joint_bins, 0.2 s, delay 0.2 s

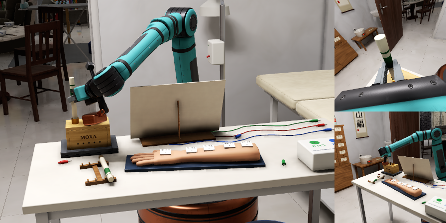R joints 16 5 103 -62 94 -67, 572 -356 202, -46 -79 -42, -86 50 0, 17. Camera 2256 375 698, -93 -21 -30, -21 98 -3

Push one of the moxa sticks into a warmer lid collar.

128 128 127 128 128 127 0
